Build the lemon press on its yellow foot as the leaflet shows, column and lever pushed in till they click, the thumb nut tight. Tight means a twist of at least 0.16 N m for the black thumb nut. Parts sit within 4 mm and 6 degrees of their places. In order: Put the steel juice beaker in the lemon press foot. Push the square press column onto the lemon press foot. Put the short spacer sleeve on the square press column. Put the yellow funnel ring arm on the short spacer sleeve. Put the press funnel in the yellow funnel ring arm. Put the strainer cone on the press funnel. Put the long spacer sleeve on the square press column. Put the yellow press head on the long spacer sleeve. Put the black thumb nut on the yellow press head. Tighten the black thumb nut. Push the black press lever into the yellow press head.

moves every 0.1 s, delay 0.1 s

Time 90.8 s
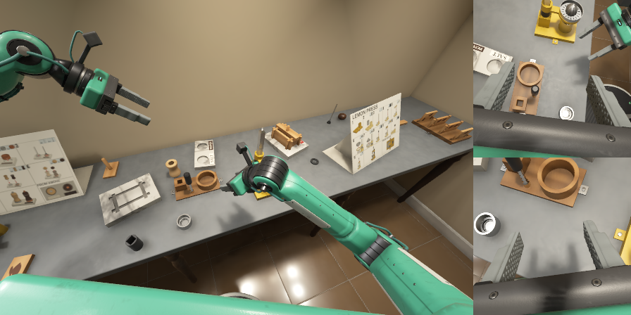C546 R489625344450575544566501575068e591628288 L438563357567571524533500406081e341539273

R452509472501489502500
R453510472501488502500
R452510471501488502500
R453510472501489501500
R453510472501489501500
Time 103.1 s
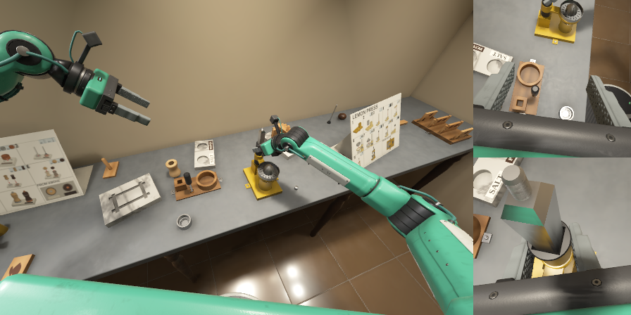C546 R521631396455569557578500562047e611604299 L438563356567571524533500406081e341539273

hold
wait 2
R508494489 L489504495500497500500
R516488479 L476510491499493501497
R523481473 L464516487498490501500
R527475471500499500503 L456519485498488501500
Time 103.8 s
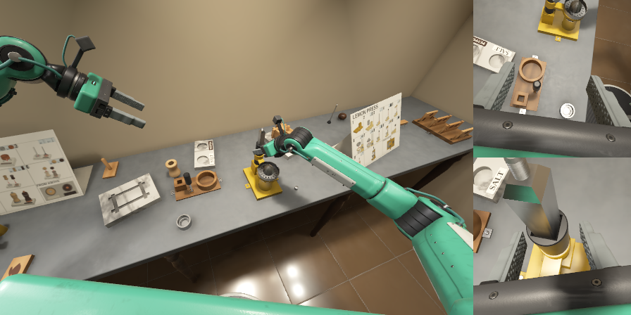C546 R524629391455569557579500562060e615603295 L433565355565571526538500407078e339543267

R532471471499497500500 L452522484497486501500
R535468473499496500500 L451522485497486502500
R538466476500495500500 L452522485497486502500
R538466476500494500504 L452522485497486502496e500533463
R539465476499493500500 L451522484498486502500e503533463
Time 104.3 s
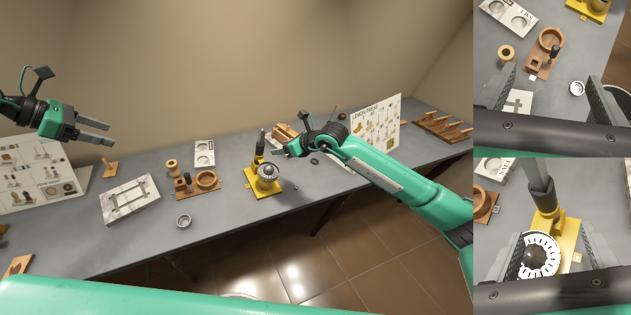C546 R541614377453569555575500566063e632594284 L408577348556573538559497420078e335560247

R539465476499493500503 L451521484498487501495e505529465
R539464476500494500500 L450522484497486501500e507525468
R539464476500494500500 L450522485497486502500e508523471
R539465476499494500500 L451521485497486502500
R539465476499494500504 L450522484497486502497
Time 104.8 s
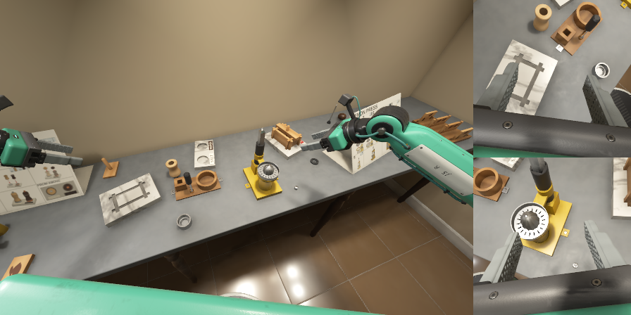C546 R561595365447570549567500574070e647581269 L380589341543576548578495438073e338577227

R540464476500494500500 L450522484498486502500e509513474
R540464476500493500503 L450522484498486502500e509512478
R539465476500493500500 L450521484498486501500e509510481
R538465477500494500500 L450521484497486501500e508508483
R538466477499494500500 L450522484497486502500e507506485
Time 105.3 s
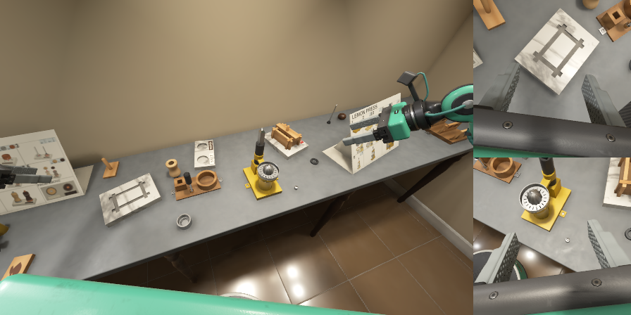C546 R581577352442570542558500581077e655570252 L353601333529579554592494460070e343584214

R537467478499494500503 L449522483497486502496e506505487
R529474482500495500500 L450522483498486501500e505503489
R520482487500497500500 L450522483498486501500e504502491
R510490493 L450521484498486502500e503502494
L449522484497486502500e502501497
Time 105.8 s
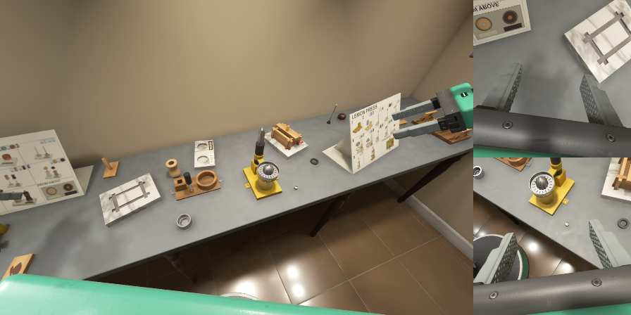C546 R597563342439571536551500586080e658563242 L326613325513582556599495485066e346587207

L449522483497486502500e501501499
L449522482498485502497
L450521482498485501500e499500502
L450521483497486501500e498500506
L450523485498486502500e496499509
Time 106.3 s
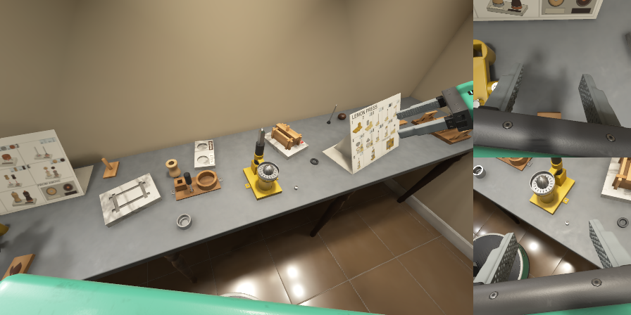C546 R598562342439571536551500586080e658562242 L298625316497585553599497511063e346587206

L452526487498487502500e495499512
L458531492498489501500e494501518
L466534498498491501497e494502521
L478530504499494501500
L490522506
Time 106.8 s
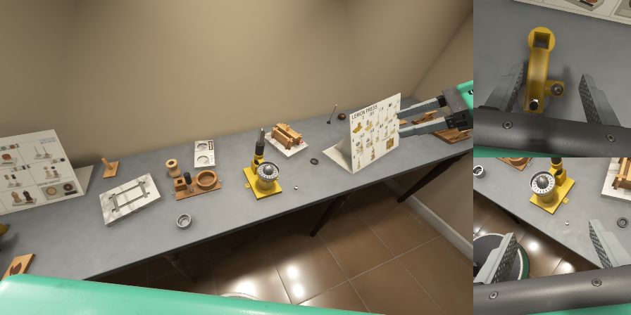C546 R598562342439571536551500586080e658562242 L274641311485587547595499532060e344587214

L497511505
hold
hold
hold
hold
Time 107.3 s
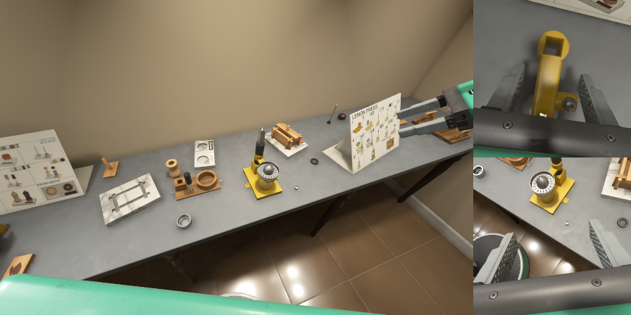C546 R598562342439571536551500586080e658562242 L272647313483587547594500534060e343588218

L501499499
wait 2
L499506502
L498515504
L497521506
L498522505e501509512
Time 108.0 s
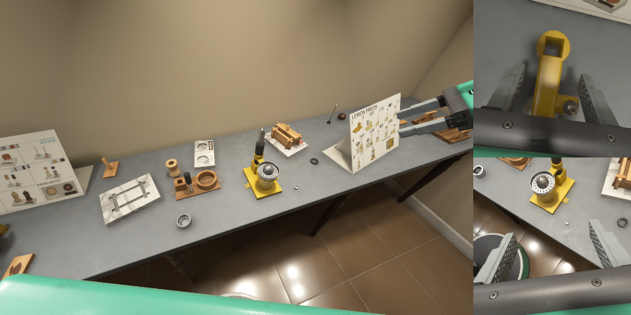C546 R598562342439571536551500586080e658562242 L271650314483587547594500534060e342588220

L499519503
L500514500
L500506499
hold
L501499500
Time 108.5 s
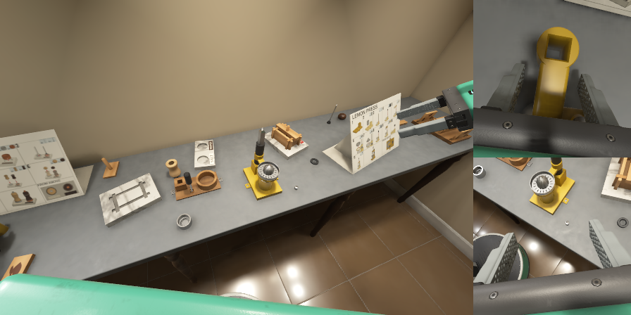C546 R598562342439571536551500586080e658562242 L270659316483587547594500534060e343592224

L501499500500500500460
L500499499500500500460
L500498499500500500460
L501498499500500500470
hold
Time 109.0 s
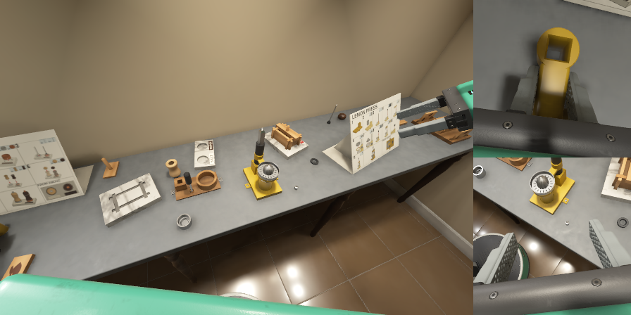C546 R598562342439571536551500586080e658562242 L270659316483587547594500534030e343592224

hold
hold
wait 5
L502485499
L505473500e499492491
L515466504e500491486
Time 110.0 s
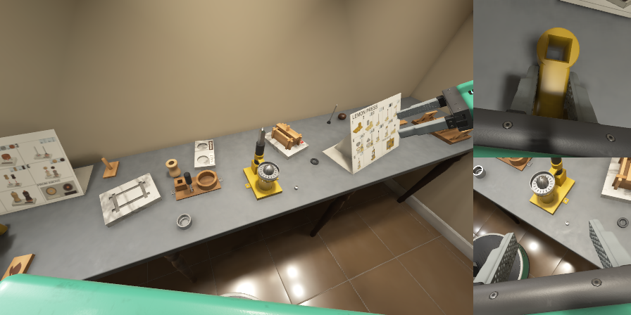C546 R598562341439571536551500586080e658562242 L271656316483587547594500534030e343591223

L527467506e502492482
L540471510e503494481
L548477512e504496482
L552481514e503497486
L552481514e502497490
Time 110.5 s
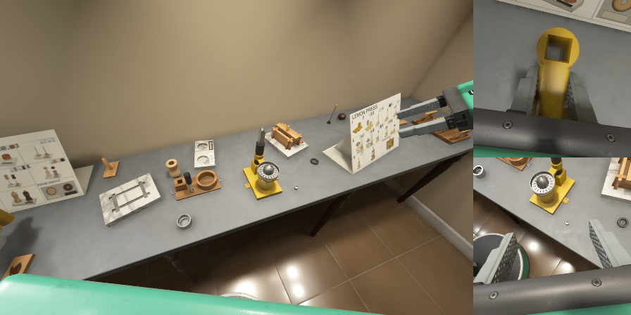C546 R598562342439571536551500586080e658562242 L289644321482587547594500534030e344587214

L552482514500501500500e502498492
L552481514e500497497
L553481514500501499500e499497500
L553481514e498497504
L553482514e497497507
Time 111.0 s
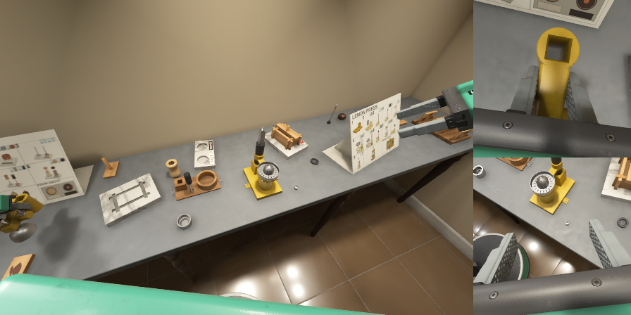C546 R598562342439571536551500586080e658562242 L316635328483587547594500534030e345586211

L552482514500501500500e495496511
L552482514e493493514
L553481514e492492518
L552481514e491488522
L551481514e487474527
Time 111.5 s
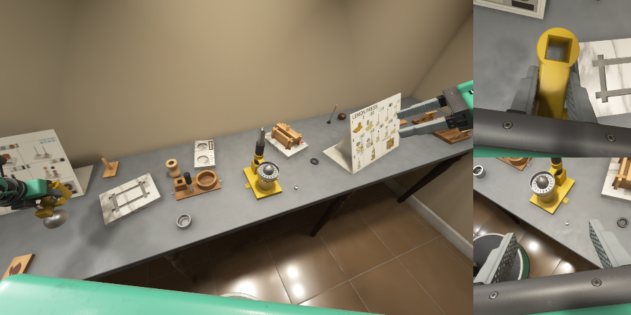C546 R598562341439571536551500586080e658562242 L344627336483587547594500533030e342583216

L551482513e484459531
L551482513e486457538
L552482513499501500500e490467543
L552482513
L551482514
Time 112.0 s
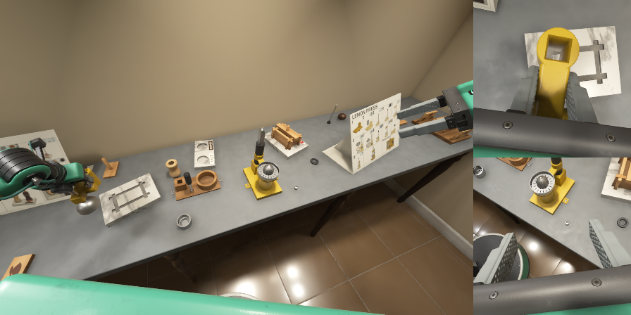C546 R598562341439571536551500586080e658562242 L371619344483587547594501533030e335566233

L551482513
L551482513
L551482513
L552482513
L551482513
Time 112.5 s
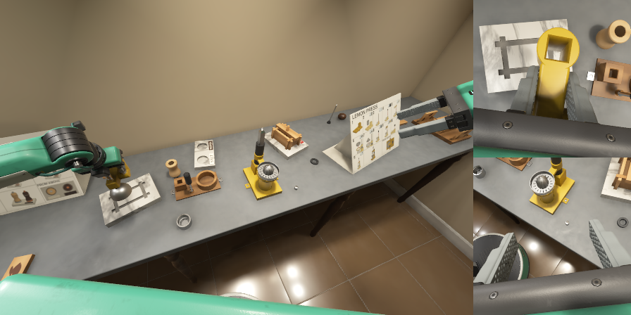C546 R598562341439571536551500586080e658562241 L398611351483587547594500533030e336553261

L551481513
L551481513
L551482513e533474555
L551482513e535474551
L550481513500501500500e539476547
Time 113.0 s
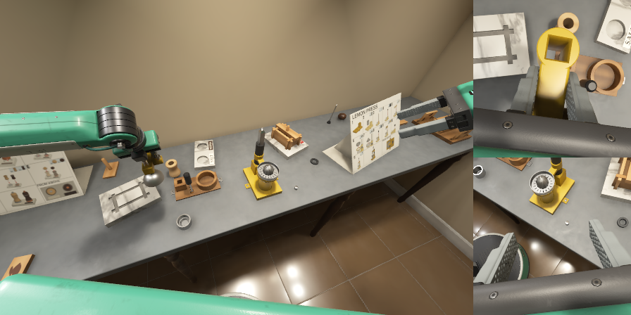C546 R598562341439571536551500586080e658562241 L426603359483587547594500533030e349539291

L551481513e541479544
L551482513e543482541
L550482513e544484537
L550482513e547486534
L550482513e547487530
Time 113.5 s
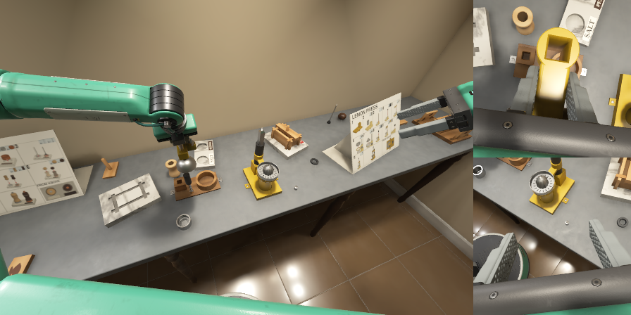C546 R598562341439571536551500586080e658562241 L453594366484587547595500532030e371529314

L550482513e548489527
L550481513e547488523
L550481513500501499500e547490520
L549482513e548491517
L549483513
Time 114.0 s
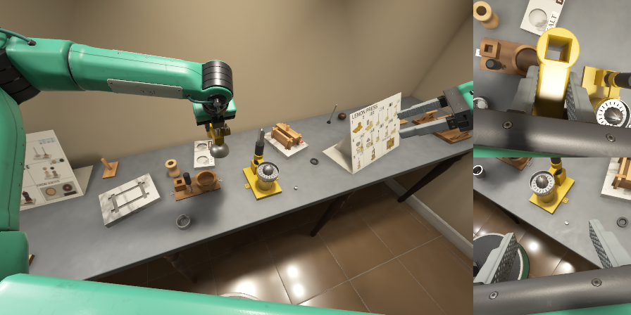C546 R598562341439571536551500586080e657562241 L481586374484587547595500532030e396522327

L550484513500500500500
L549490513
L546497512
L535504509
L521507505
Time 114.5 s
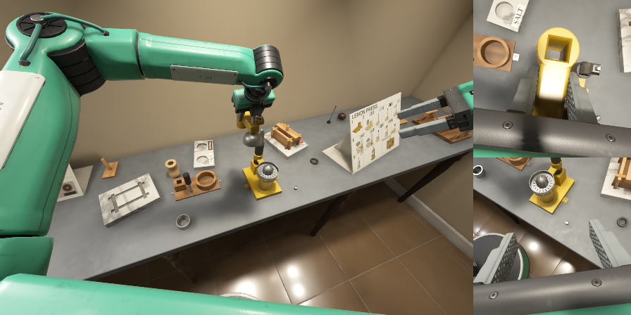C546 R597562341439571536551500586080e657562241 L507582381483587547595501532030e423521334

L507505501
L500500499
hold
hold
hold
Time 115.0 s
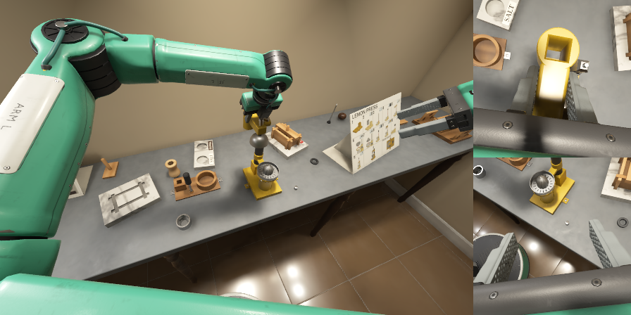C546 R597562341439571536551500586080e657562241 L511585382484587547595500532030e429523335

hold
L497498498
L496498498
hold
hold
